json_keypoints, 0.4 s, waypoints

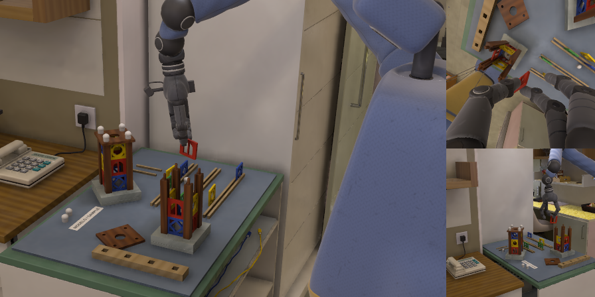R 705 -101 283, -17 -1 -98, 67 -73 -11, 21, tips 0 -11 176, 15 57 178, -15 9 176. Base. Camera -288 1128 930, 53 -75 -39, -81 -58 4
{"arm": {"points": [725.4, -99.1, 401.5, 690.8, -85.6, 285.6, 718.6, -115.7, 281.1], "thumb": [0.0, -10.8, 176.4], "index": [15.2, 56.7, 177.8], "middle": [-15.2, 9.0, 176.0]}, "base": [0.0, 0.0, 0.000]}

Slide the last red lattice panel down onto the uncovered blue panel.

{"arm": {"points": [704.2, -83.2, 402.1, 668.7, -81.7, 286.7, 690.4, -96.5, 282.9], "thumb": [0.0, -9.0, 175.6], "index": [15.2, 56.9, 177.7], "middle": [-15.2, 4.8, 174.3]}}
